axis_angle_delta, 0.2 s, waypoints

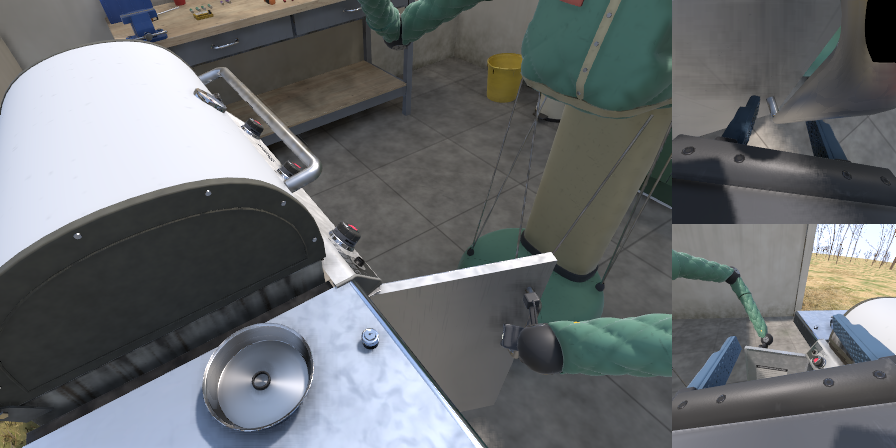R 495 -250 1247, 27 96 -7, 92 -23 32, 110. L 496 297 610, -45 -39 -80, -66 76 0, 56. Camera 1035 540 1456, -30 -66 -69, -87 49 -9

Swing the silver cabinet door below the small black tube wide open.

right position: 0.0 0.0 0.0; rotation: -0.15 -0.97 0.16 0.1
left position: 1.2 0.9 1.0; rotation: 0.14 0.99 0.04 0.1; gripper: 6.9
